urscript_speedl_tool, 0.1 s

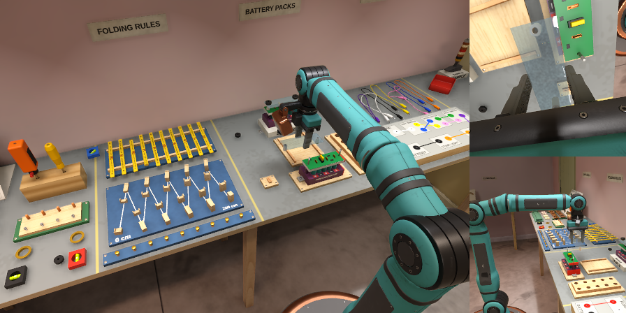R 220 661 815, -1 100 0, 30 0 -95, 51. Camera 809, -1 67 74, 100 2 0

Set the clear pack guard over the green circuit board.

speedl(in_tool([0.130, 0.128, -0.020, 0.00, 0.00, 0.00]), a=5)
rq_move(149)
